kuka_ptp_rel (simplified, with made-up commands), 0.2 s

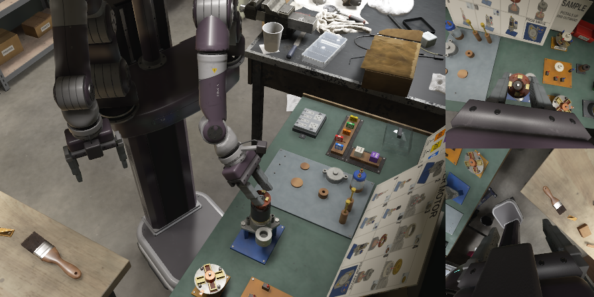R joints 33 -1 4 128 0 49 -17, 284 -333 354, 0 0 -100, -26 -97 0, 94. L joints -40 28 34 90 -76 35 -48, 483 -10 196, 56 25 -79, 41 -91 0, 43. Torso joints 846. Base. Camera 1002 -486 1119, -56 39 -73, 60 80 -4

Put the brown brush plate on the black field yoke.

L: PTP_REL {A1 0.06, A2 0.22, A3 0.33, A4 -0.24, A5 -0.49, A6 -0.10, A7 0.53}
L: GRIP(38.5)
